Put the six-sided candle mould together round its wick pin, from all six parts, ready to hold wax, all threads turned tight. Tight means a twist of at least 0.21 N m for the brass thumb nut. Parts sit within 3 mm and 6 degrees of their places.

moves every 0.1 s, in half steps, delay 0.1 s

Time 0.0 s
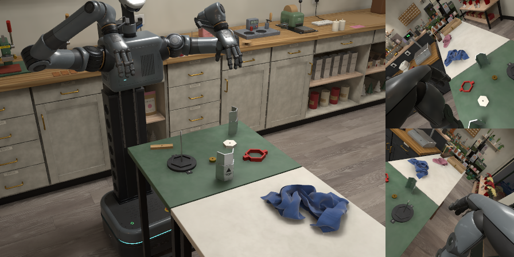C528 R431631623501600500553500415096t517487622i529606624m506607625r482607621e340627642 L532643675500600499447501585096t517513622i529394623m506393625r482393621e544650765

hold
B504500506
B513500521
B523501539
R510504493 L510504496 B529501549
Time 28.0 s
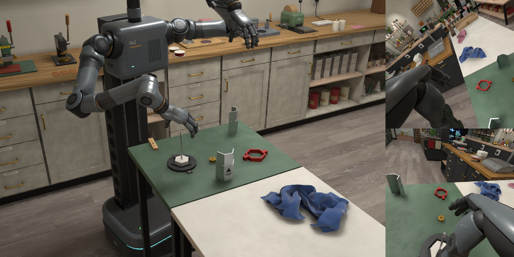C528 R485689609504591542598505480096t517487622i529606623m506605625r482602622e382672629 L548623682500600499435501576096t517513622i529394623m506393625r482393621e547630773

R517488490502508499500t500511502i498484502m500489500r501490499
R536486478503522498500t500513502i499485501m500488500r501488500
R557490465504536495500t500514501i499488500m500488500r501488500
R568494457506548491500t500511500i499489500m500488500r501488500
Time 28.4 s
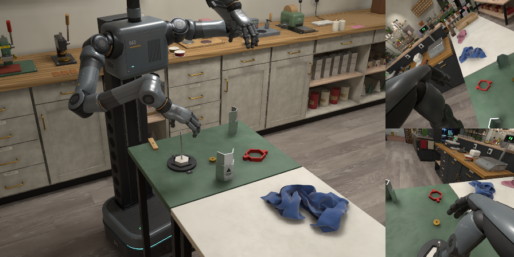C528 R490687605510590542595504469077t517499624i527590625m506595625r483593621e385672628 L548623682500600499435501576096t517513622i529394623m506393625r482393621e547630773

R571500458506556488500t500510500i499489500m500488500r501488500
R567504460504558489500t500510500i499488500m500488500r501488500
R564506462503560488500t500510500i499488500m500488500r501488500
R564508462502560486500t500509500i499488500m500488500r501488500
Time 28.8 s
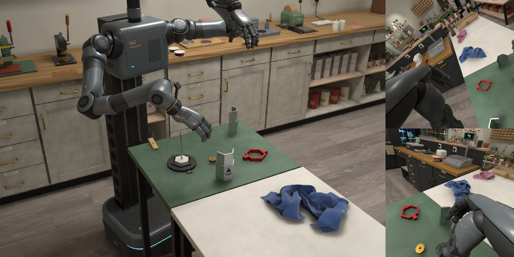C528 R506687596532587537575500434050t517511624i526576625m506579625r485578621e393674630 L548623682500600499435501576096t517513622i529394623m506393625r482393621e547630773

R567512463500560487500t500509500i499494500m500488500r501490500
R569516462499558488500t500510500i500495500m500494500r500495500
R571524462499554488500t500504500m500499500r500497500
R562530469497544490500t500504499i500496499m500498499
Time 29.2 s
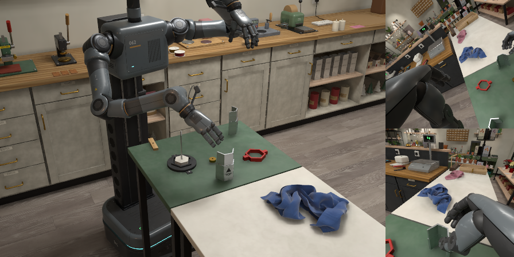C528 R521690587552583519541496409028t517523624i525566625m506567625r486567621e405679635 L548623682500600499435501576096t517513622i529394623m506393625r482393621e547629773

R542530479497528492500t500503500i500499500m500498500
R520522490498516497500t500504499i500499499m500499499
R505510496t500509498i500497499m500498499
Rt500501500i500501500m500499500
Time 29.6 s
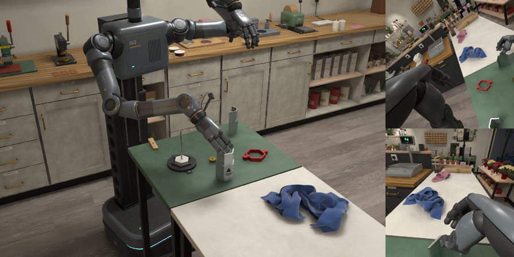C528 R529695583558581508523493403022t517527623i525564624m506566624r486566621e415680640 L548623682500600499435501576096t517513622i529394623m506393625r482393621e547629773

Rt500505499i500498500m500498500
Rt501508498i500496499m500497500
R499506498t500499501i500502501m500501501
R496514498i500504501m500502501
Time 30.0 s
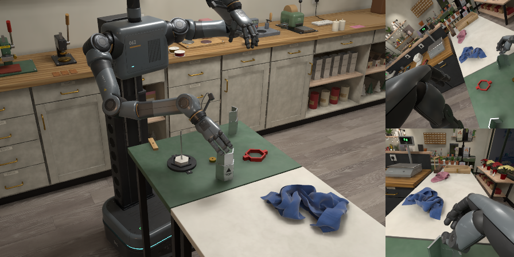C528 R529696582558581508523493403011t518534622i525561624m506563624r486566621e416680641 L548623682500600499435501576096t517513622i529394623m506393625r482393621e547630773

R495526496
R496536498501502502500
R497540500
R500534500
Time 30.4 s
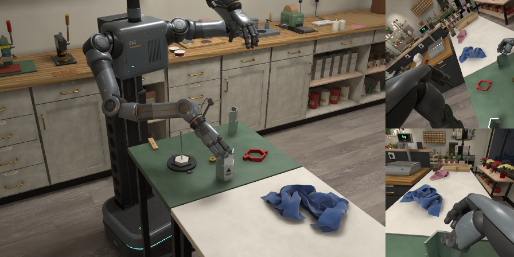C528 R528702582557582508522494403020t517529624i525566625m506566625r486566621e415681642 L548623682500600499435501576096t517513622i529394623m506393625r482393621e547630773

R500520500
R500508500
hold
hold
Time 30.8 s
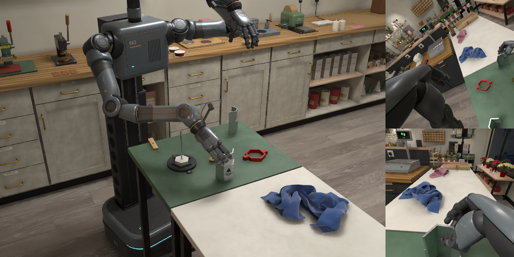C528 R528706582557582508522494403020t517529624i525566625m506566625r486566621e415682643 L548623682500600499435501576096t517513622i529394623m506393625r482393621e547630773

Rt500506500i499494500m500494500r500495500
hold
Rt500506500i499494500m500494500r500495500
Rt500506500i499494500m500494500r500495500
Rt500505500i499494500m500494500r500495500
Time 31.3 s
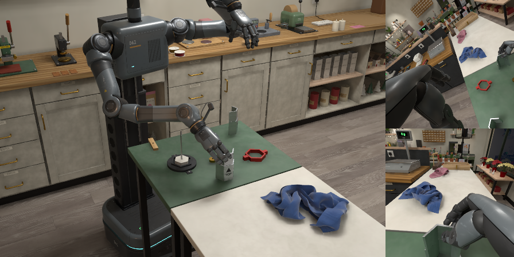C528 R528706582557582508522494403009t517534624i525560625m506560625r486561621e415682643 L548623682500600499435501576096t517513622i529394623m506393625r482393621e547630773

Rt500505499i499493499m500494499r500495500
Rt500502499i500498499m500498499r501494500
Rt502516494i499492496m500495497r501493500
Rt504530485i499484492m500491495
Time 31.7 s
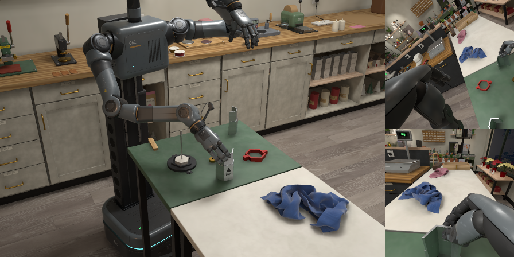C528 R528706582557582508522494403002t517537624i524554625m506556625r487555621e415682643 L548623682500600499435501576096t517513622i529394623m506393625r482393621e547630773

Rt506539478i498478489m500488494
Rt506537479m500488494
Rt506535480
Rt507535480m500487493
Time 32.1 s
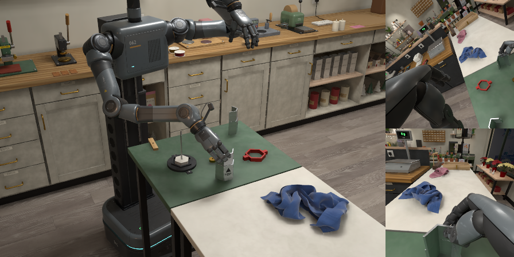C528 R528706582557582508522494403000t516541623i524554624m506556625r487550621e415682643 L548623682500600499435501576096t517513622i529394623m506393625r482393621e547630773

hold
hold
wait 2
R498496501
hold
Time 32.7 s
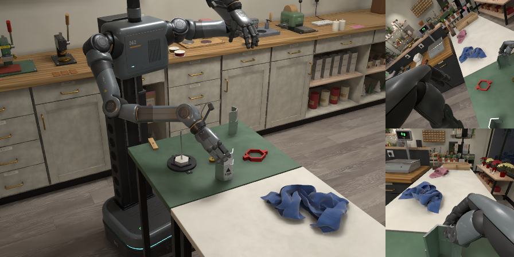C528 R528706582557582508522494403000t516541622i524554624m506556625r487550621e415682643 L548623682500600499435501576096t517513622i529394623m506393625r482393621e547630773

hold
hold
R496484501
R486468505e484498489
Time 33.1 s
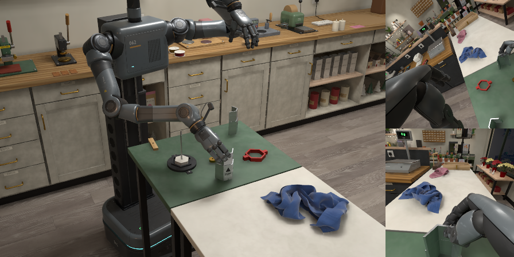C528 R528706582557582508522494403000t516541622i524554624m506556625r487550621e415682643 L548623682500600499435501576096t517513622i529394623m506393625r482393621e547630773

R455460516500498500500
R419460528499494498500
R391470538500492497500
R377482546502490499500
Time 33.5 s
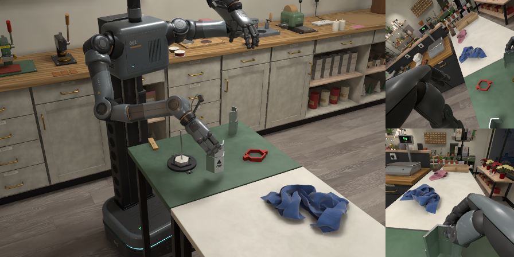C528 R516697586558581508524493403000t516541622i524554624m506556625r487550621e406685642 L548623682500600499435501576096t517513622i529394623m506393625r482393621e547630773

R377494549500490500500e377522526
R390500549500490500500e384512531
R421506544e414506532
R452508533502496499500
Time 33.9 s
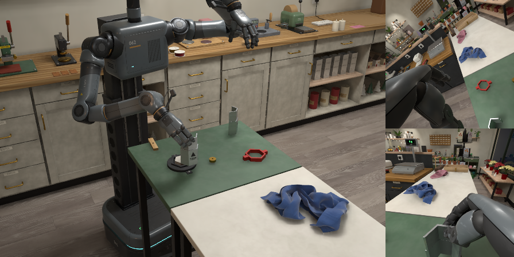C528 R491696596558581512530492405000t516541622i524554624m506556625r487550621e381690648 L548623682500600499436501576096t517513622i529394623m506393625r482393621e547630773

R479506518t508534481
hold
hold
hold
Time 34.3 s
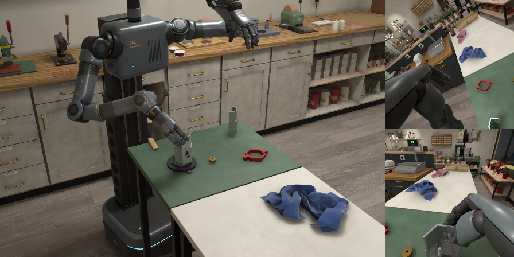C528 R487697600558580513532493405000t516541623i524554624m506556625r487550621e373691652 L548623682500600499435501576096t517513622i529394623m506393625r482393621e547629773

hold
hold
hold
R498500501
hold
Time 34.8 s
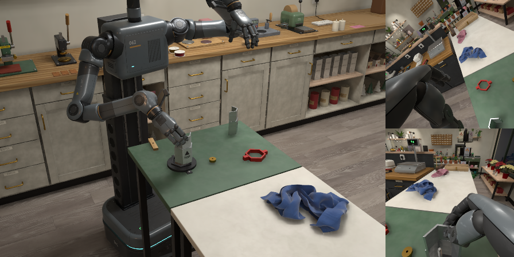C528 R487697600558581513532493405000t516541623i524554624m506556625r487550621e373691652 L548623682500600499435501576096t517513622i529394623m506393625r482393621e547629773

hold
hold
hold
R498502504501500502500
